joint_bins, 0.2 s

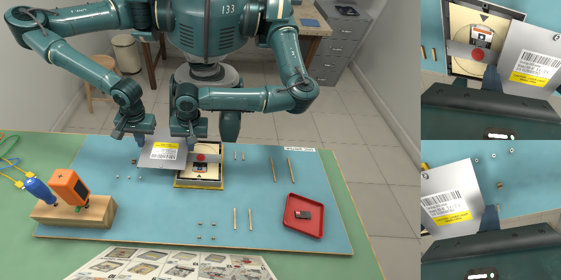R joints 98 50 -115 120 -96 72 -109, 381 -201 94, 0 -3 -100, -1 -100 3, 0. L joints 76 10 -89 97 -104 91 -93, 384 -34 92, 0 2 -100, 0 -100 -2, 0. Torso joints 405. Base. Camera 827 26 662, -64 1 -77, -4 100 4

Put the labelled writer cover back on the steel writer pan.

127 100 134 115 135 128 142 0 130 154 130 145 130 128 119 0 125 128 128 128
